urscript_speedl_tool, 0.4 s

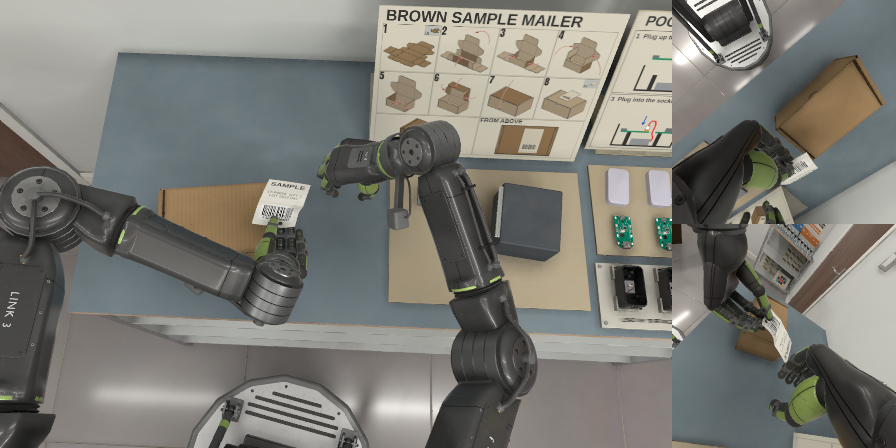R 20 851 332, 0 100 0, -97 0 25, 32, tips 15 23 125, 21 70 126, 4 70 125, -12 71 122, -27 73 109. L -104 846 270, -1 37 93, 5 -93 37, 0, tips 15 -41 124, 21 -52 126, 4 -52 125, -12 -47 122, -27 -49 109. Base. Camera 1014, 0 95 31, 100 0 0

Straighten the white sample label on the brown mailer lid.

speedl(in_tool([0.001, 0.000, 0.000, 0.00, 0.00, 0.00]), a=5) # right
rq_move(172) # right
set_thumb([0.000, 0.000, 0.000]) # right
set_index([0.000, 0.000, 0.000]) # right
set_middle([0.000, 0.000, 0.000]) # right
set_ring([0.000, 0.000, 0.000]) # right
set_little([0.000, 0.000, 0.000]) # right
speedl(in_tool([0.001, 0.000, -0.001, 0.00, 0.00, 0.00]), a=5) # left
rq_move(254) # left
set_thumb([0.000, 0.000, 0.000]) # left
set_index([0.000, 0.000, 0.000]) # left
set_middle([0.000, 0.000, 0.000]) # left
set_ring([0.000, 0.000, 0.000]) # left
set_little([0.000, 0.000, 0.000]) # left
set_base([0.005, -0.012, 0.416])
